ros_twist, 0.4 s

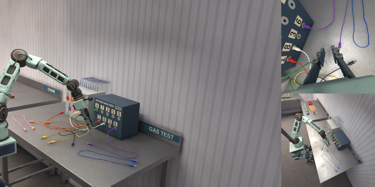R 520 -222 113, 25 -35 -90, -81 -58 0, 26. Base. Camera -485 -1447 741, 75 62 -24, 65 -76 8

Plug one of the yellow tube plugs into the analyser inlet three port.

twist: {linear: {x: -0.131, y: 0.085, z: -0.015}, angular: {x: -0.06, y: -0.01, z: -1.71}}
gripper: {position: 0.026}
cmd_vel: {linear: {x: 0.000, y: 0.000}, angular: {z: 0.000}}
